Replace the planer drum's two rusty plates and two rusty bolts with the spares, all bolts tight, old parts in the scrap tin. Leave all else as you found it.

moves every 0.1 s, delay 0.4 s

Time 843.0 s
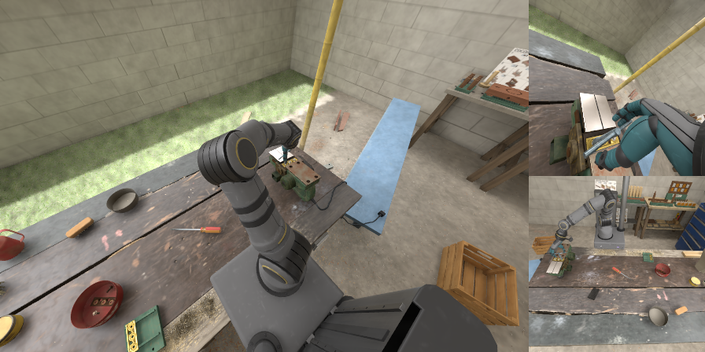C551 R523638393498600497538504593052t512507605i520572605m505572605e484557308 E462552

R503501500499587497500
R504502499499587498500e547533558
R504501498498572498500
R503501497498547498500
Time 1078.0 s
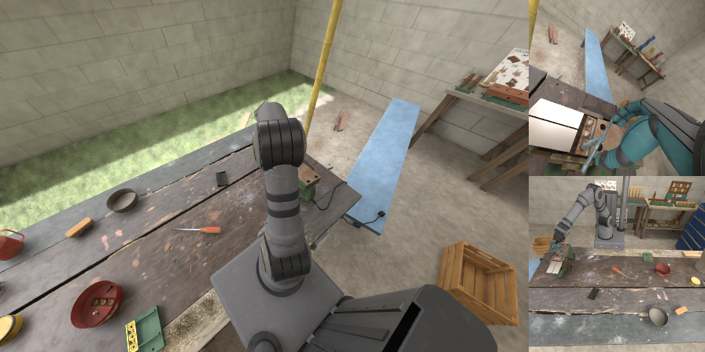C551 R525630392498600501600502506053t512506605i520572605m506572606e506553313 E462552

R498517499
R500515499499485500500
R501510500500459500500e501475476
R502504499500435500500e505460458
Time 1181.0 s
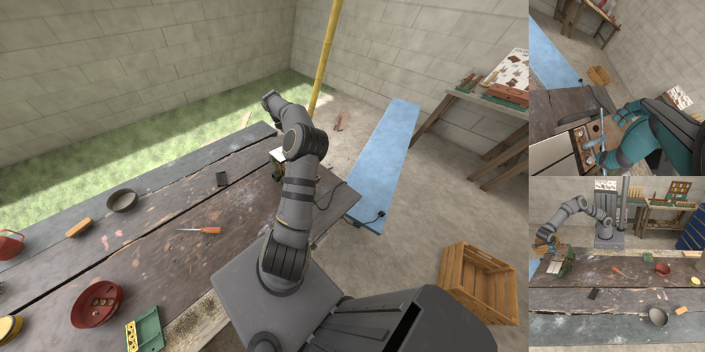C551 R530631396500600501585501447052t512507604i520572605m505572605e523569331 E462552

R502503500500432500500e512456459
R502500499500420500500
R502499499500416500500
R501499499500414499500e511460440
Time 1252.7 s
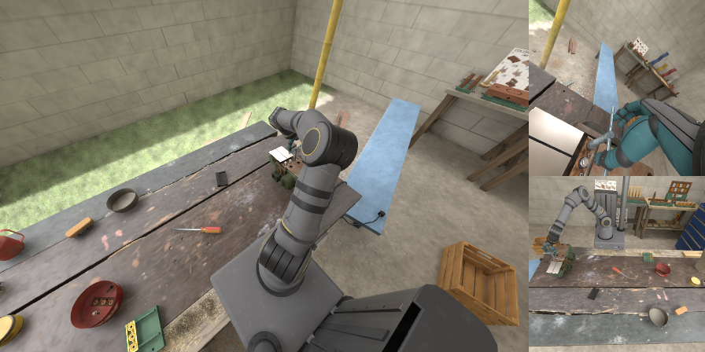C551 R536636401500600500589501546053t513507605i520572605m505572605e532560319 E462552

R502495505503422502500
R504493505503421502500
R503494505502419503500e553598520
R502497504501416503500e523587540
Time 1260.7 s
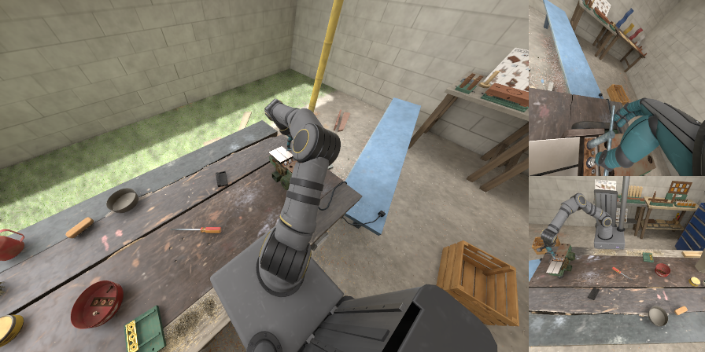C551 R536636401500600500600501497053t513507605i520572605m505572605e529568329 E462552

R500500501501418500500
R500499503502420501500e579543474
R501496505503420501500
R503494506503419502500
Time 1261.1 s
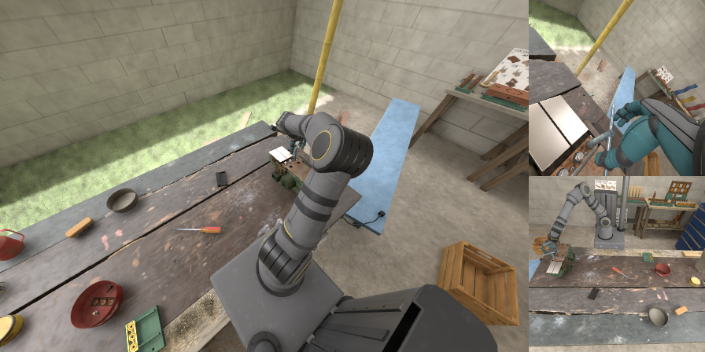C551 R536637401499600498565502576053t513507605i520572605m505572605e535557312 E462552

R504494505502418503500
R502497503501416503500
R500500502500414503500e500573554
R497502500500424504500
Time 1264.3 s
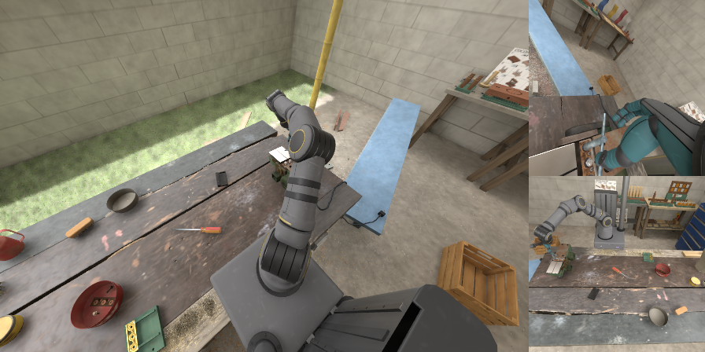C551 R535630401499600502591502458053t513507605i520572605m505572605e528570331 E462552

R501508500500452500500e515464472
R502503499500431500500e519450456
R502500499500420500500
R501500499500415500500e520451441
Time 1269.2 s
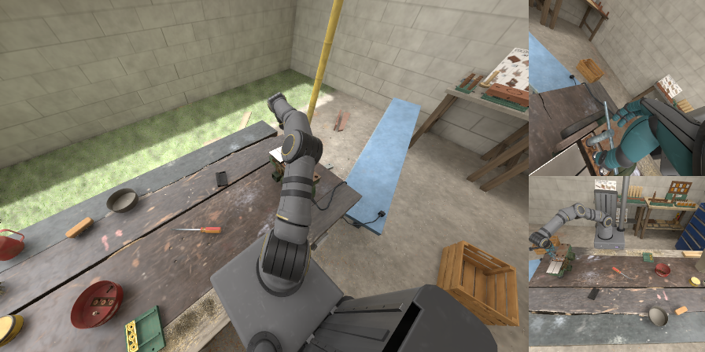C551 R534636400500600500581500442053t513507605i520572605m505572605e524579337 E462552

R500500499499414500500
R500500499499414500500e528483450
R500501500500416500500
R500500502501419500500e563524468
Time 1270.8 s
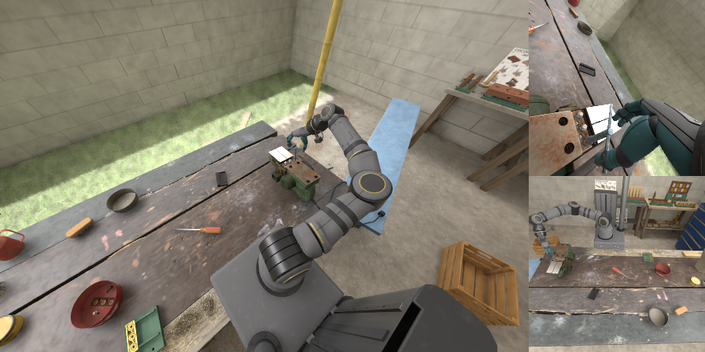C551 R536635403502600500408502540053t513507605i520572605m505572605e565595317 E462552

R500491497501583501500
R499491497502585501500
R498492496502585501500
R499492496502585501500e409417501
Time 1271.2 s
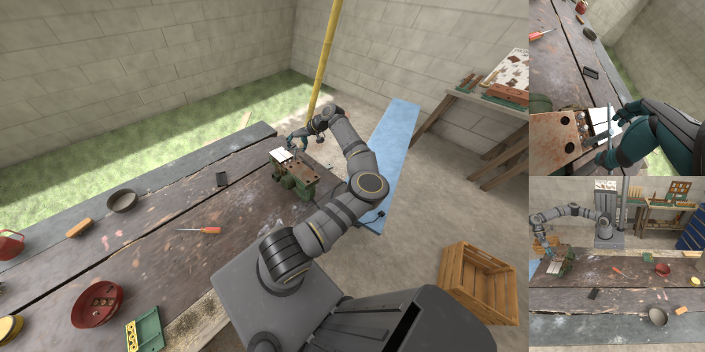C551 R536636402501600499414501551053t513507605i520572605m505572605e566594314 E462552

R500490497502586500500e414444514
R501489499503587499500e433473526
R501490500504587498500e454496538
R499492501503587497500e469515548
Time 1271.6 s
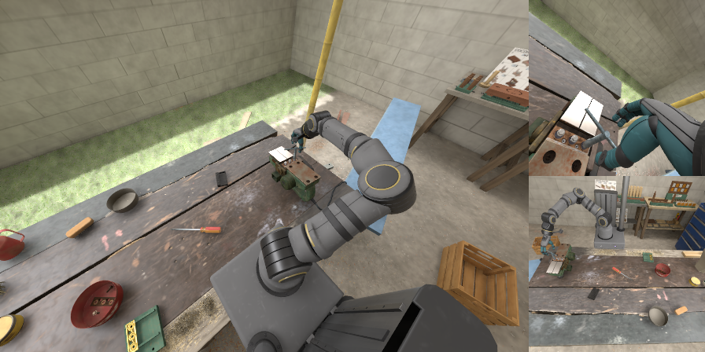C551 R535633402501600497483503599053t513507605i520572605m505572605e558568303 E462552

R498495501502587497500e476529557
R496498500500587497500e478541562
R495500499499587497500e477551563
R495501499498586498500e475560561
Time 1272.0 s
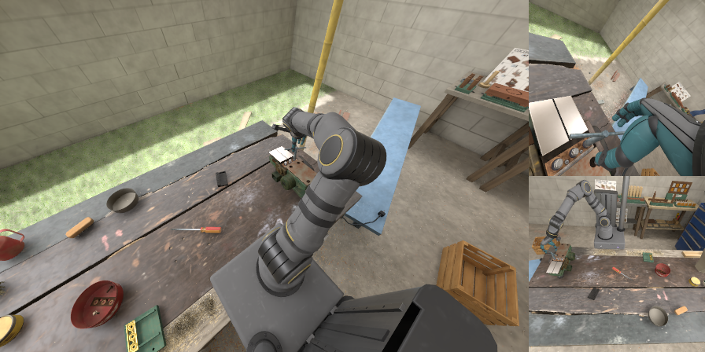C551 R536632400498600497566503575053t513507605i520572605m505572605e536555309 E462552

R495504498498569498500e479555548
R496509498498544498500
R496514498
R498517498
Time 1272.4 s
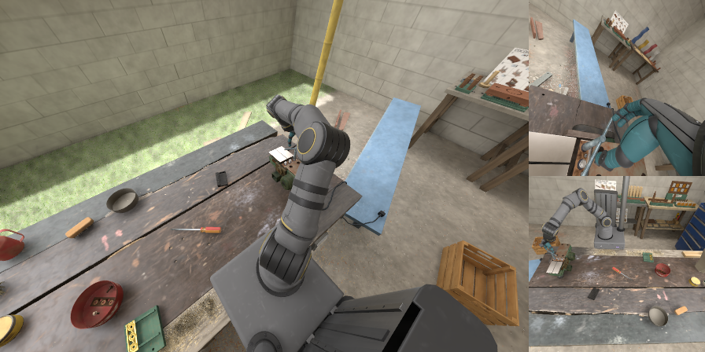C551 R536630401498600501600502495053t513507605i520572605m505572605e530565325 E462552

R499515499499485500500
R501510500500459500500
R502504500500435500500e519452460
R502501499500422500500e521446448
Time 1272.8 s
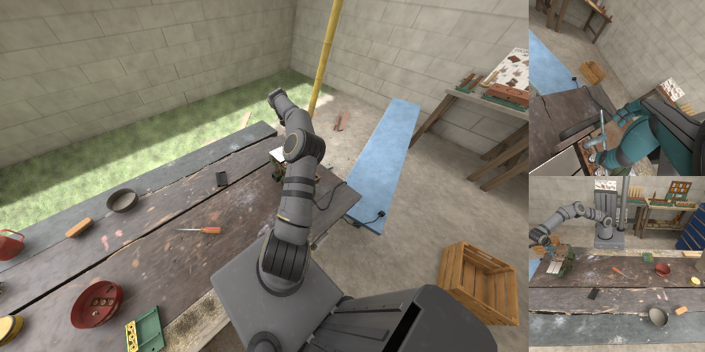C551 R535632401500600500581500441053t513507605i520572605m505572605e525578337 E462552

R502499498500417500500
R501499499500415500500e519456440
R500500499499414500500
R500500499499414500500e525478448
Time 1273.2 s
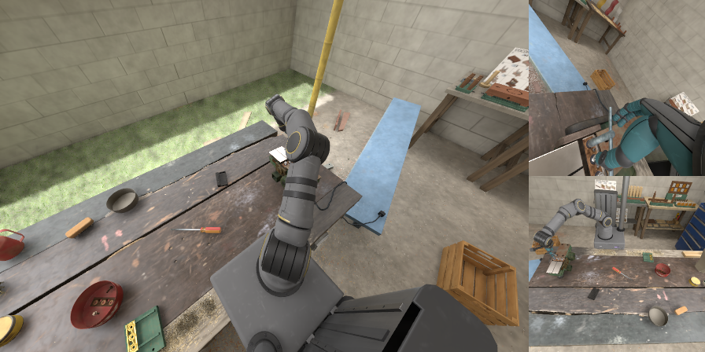C551 R535636401500600500594500466053t513507605i520572605m505572605e527572332 E462552

R500501500500415500500
R500500501501418500500e557515465
R500499503502420501500
R501496505503420501500
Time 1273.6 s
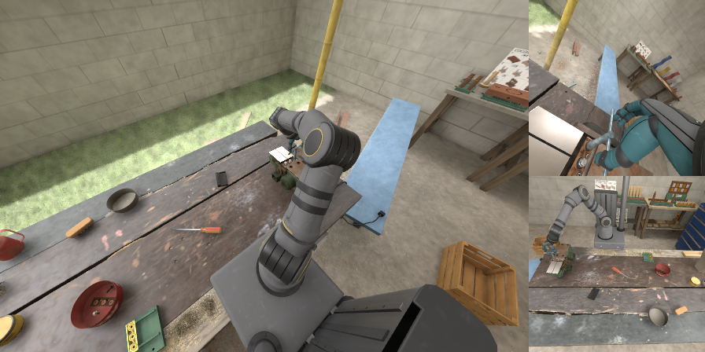C551 R536636401499600500587501550053t513507605i520572605m505572605e534559316 E462552

R503494506503419502500
R504494505502418502500
R502496503501416503500e529590536
R500499502500414503500e500573554
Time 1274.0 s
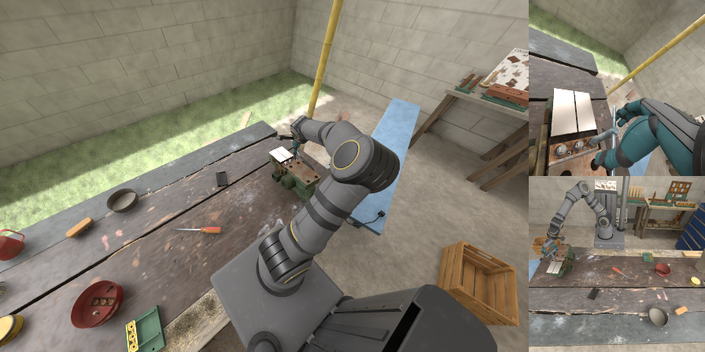C551 R535638400501600496517503598053t513507605i520572605m505572605e547560305 E462552

R498502500500424504500
R497503499499447504500
R497503499499471503500
hold
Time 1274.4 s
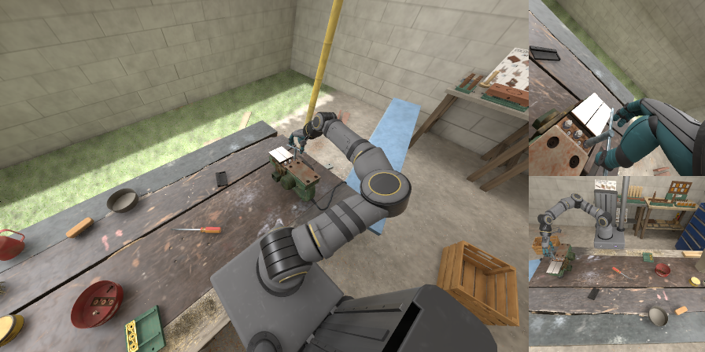C551 R535635402503600499438503579053t513507605i520572605m505572605e567585307 E462552

hold
hold
hold
hold
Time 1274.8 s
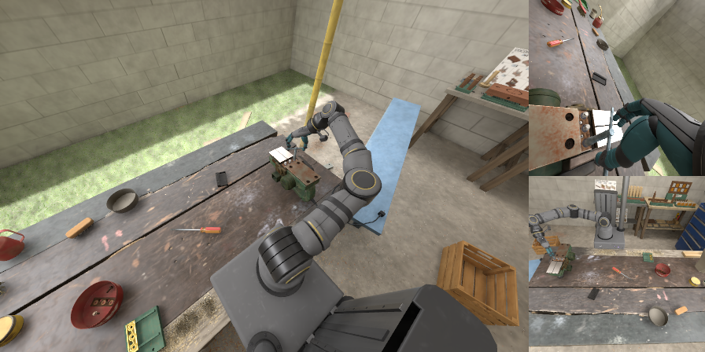C551 R535636402500600500403500525053t513507605i520572605m505572605e563598321 E462552

R501499500500525499500
R501497500500550499500e523478456
R502494498500572499500
R500491497501581501500
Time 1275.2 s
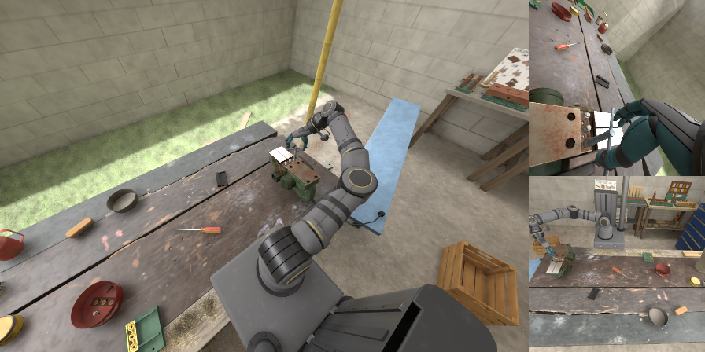C551 R535636402500600500402500521053t513507605i520572605m505572605e562598322 E462552

R499490496502584501500e478416454
R498491496502585501500
R498492496502585501500
R498491496502585501500e408424505
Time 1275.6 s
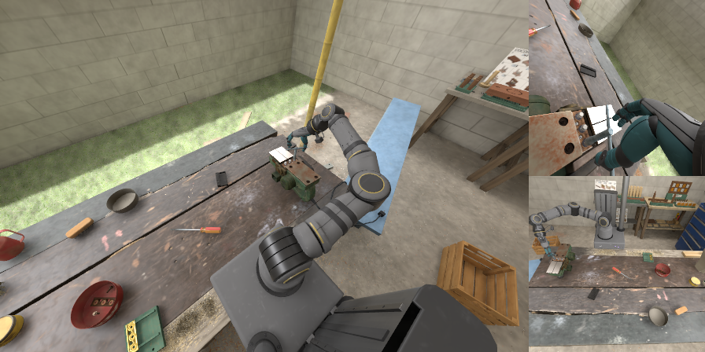C551 R536635402502600499417502556053t513507605i520572605m505572605e567593313 E462552

R500490498503586500500e418452517
R501490499503587499500e440480529
R500491500503587498500e459502541
R499494501503587497500e472519551
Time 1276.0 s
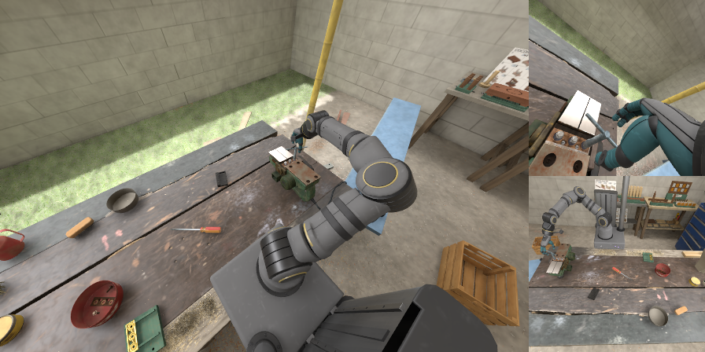C551 R535633401501600497490503599053t513507605i520572605m505572605e556566303 E462552

R497496500501587497500e477533559
R496498500500587497500e478544563
R495500499499586497500e477554563
R494502498498582498500e476560558
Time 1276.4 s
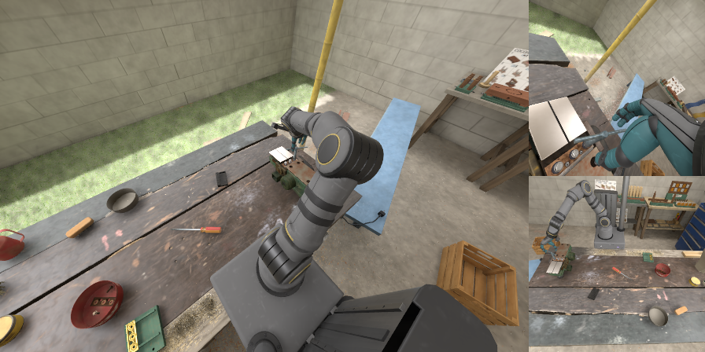C551 R536631401498600498571503571053t513507605i520572605m505572605e536556310 E462552

R495506498497561498500
R495511498
R497515498498516499500
R498517498499502500500
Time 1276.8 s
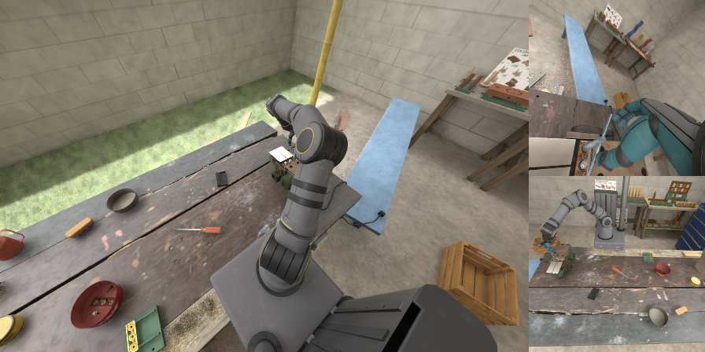C551 R536630401498600502599502488053t513507605i520572605m505572605e529566327 E462552

R500513499500477500500
R501508500500451500500e515463471
R502503499500431500500e520449456
R502500499500420500500
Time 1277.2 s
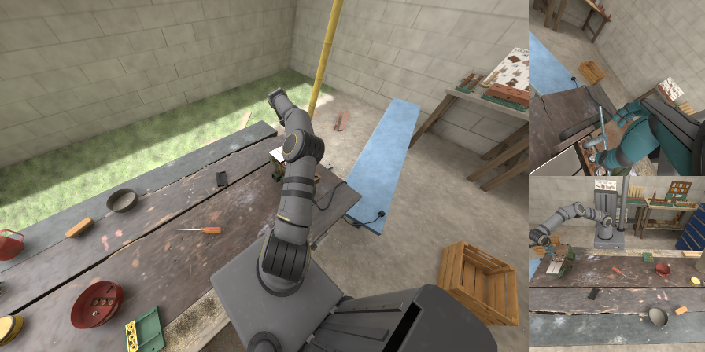C551 R535632401500600500580500440053t513507605i520572605m505572605e524579337 E462552

R501499499500416500500e520452441
R500500499499414500500
R500500499499414500500e521470443
R500500499500414500500
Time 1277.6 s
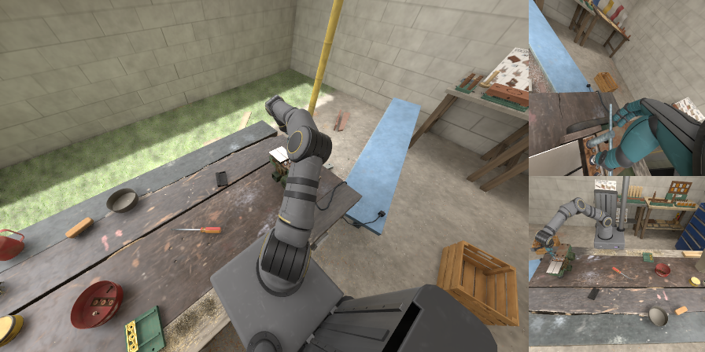C551 R535636401500600500596500472053t513507605i520572605m505572605e528571331 E462552

R500501500500415500500e543499459
R500500501501416500500
R501498504502418501500e586556477
R503495505503419502500e589582489
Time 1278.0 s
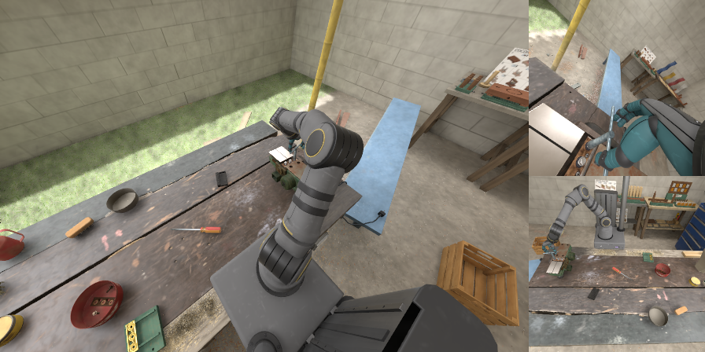C551 R536636401499600499583501556053t513507605i520572605m505572605e534558315 E462552

R503493506503418502500e574598505
R503495504502417503500
R502498503501415503500
R499501501500415503500
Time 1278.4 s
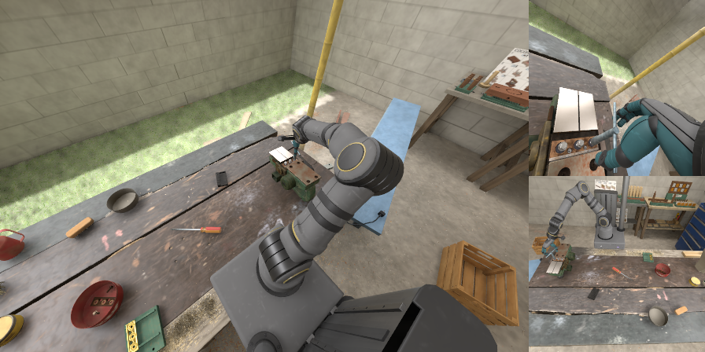C551 R535637400501600496509504599053t513507605i520572605m505572605e550561305 E462552

R497502500500433504500
hold
R498501499500499502500e502506500
R500498499500537500500
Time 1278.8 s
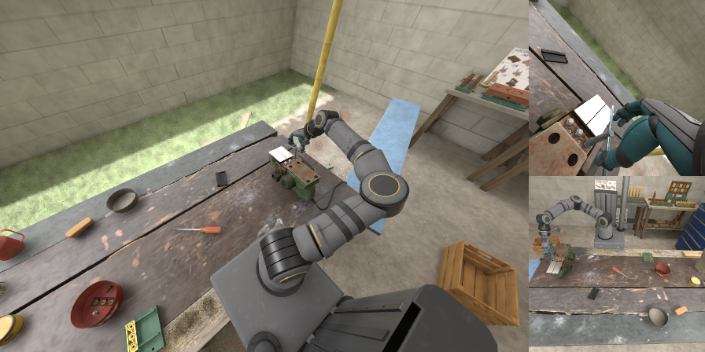C551 R536635402503600499431503573053t513507605i520572605m505572605e567588309 E462552

R502495498500564500500
R501491497500578500500
R500491497501583501500e483420453
R499491496501585501500e452405469
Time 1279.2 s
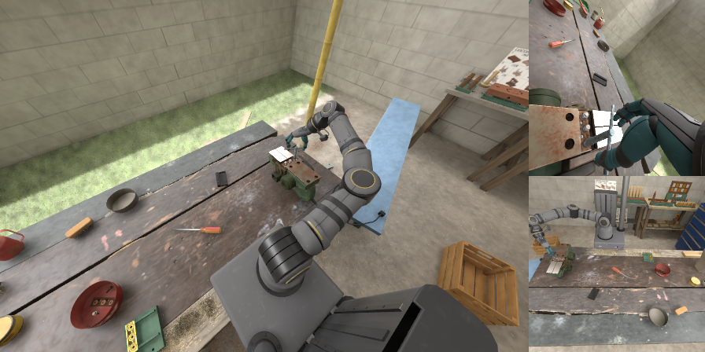C551 R535636402500600500404500527053t513507605i520572605m505572605e563597320 E462552

R498492496501585502500e424405486
R498491496502585501500e409420502
R499491498503586500500e414446515
R501490499504587499500e433474527
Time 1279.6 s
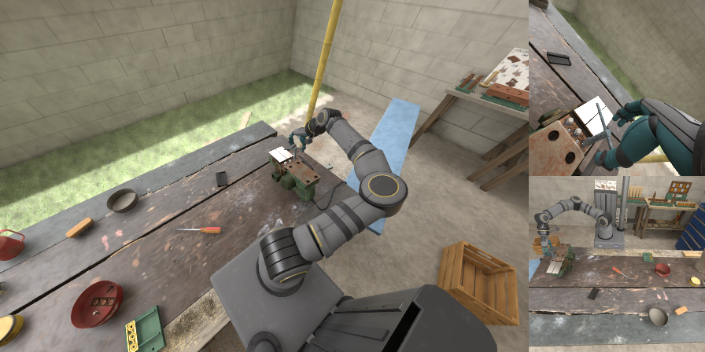C551 R536634402502600499444502583053t513507605i520572605m505572605e566583306 E462552

R501490501504587498500e454498539
R500492501503587497500e469516550
R498495501501587497500e477530558
R496498500500587497500e478541563
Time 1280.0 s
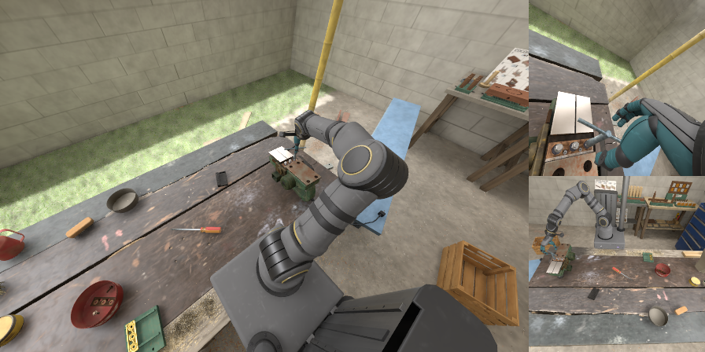C551 R535633400499600496528504596053t513507605i520572605m505572605e544557304 E462552

R495500499499587498500e477552563
R495501498498585498500e475561560
R495505498498566498500
R496509498498542498500
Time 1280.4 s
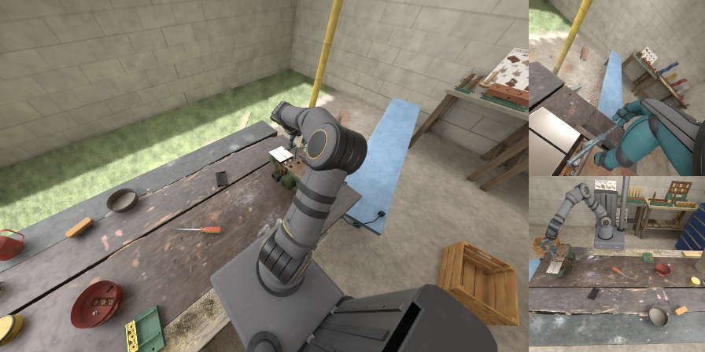C551 R536630401498600500593502537053t513507605i520572605m505572605e533559316 E462552

R496514498498520499500
R498517498
R499515499
hold
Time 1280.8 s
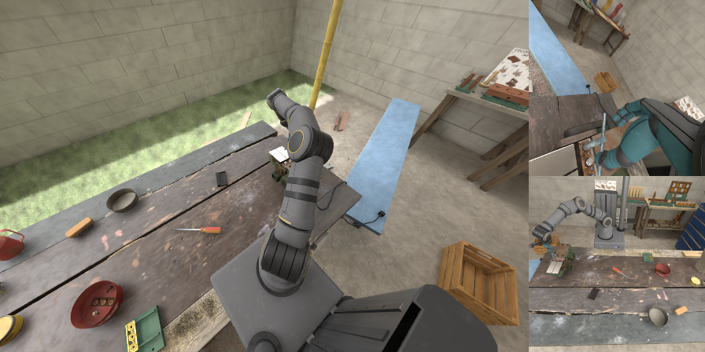C551 R535630401499600501588501453053t513507605i520572605m505572605e526574334 E462552

hold
hold
hold
hold
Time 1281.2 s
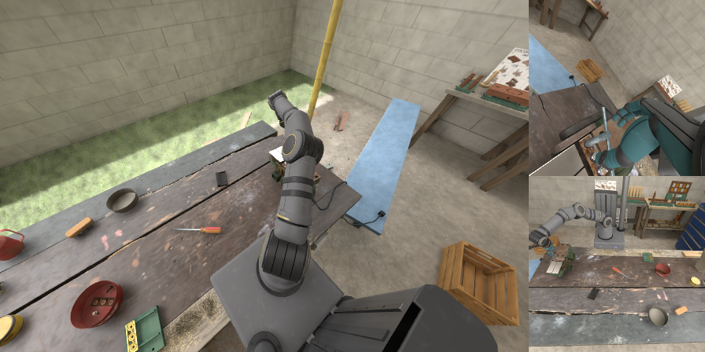C551 R534634400500600500579500439053t513507605i520572605m505572605e524579338 E462552

R500500500500475500500
R501500500500450500500e515459470
R502499499500428500500
R502498498500419500500e522446445
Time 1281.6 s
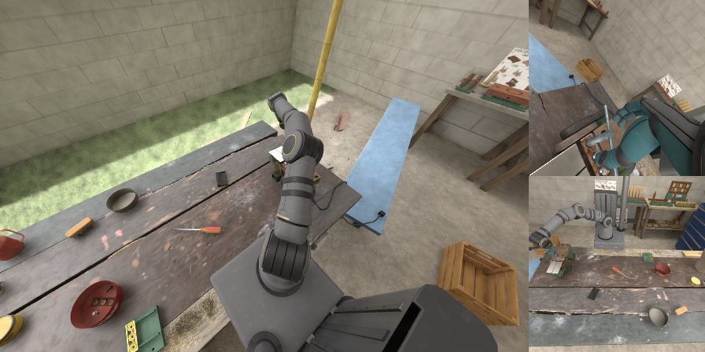C551 R535636400500600500579500439053t513507605i520572605m505572605e525580338 E462552

R501499499500416500500
R501499499500415500500
R500500499500414500500e520469443
R500500499500414500500
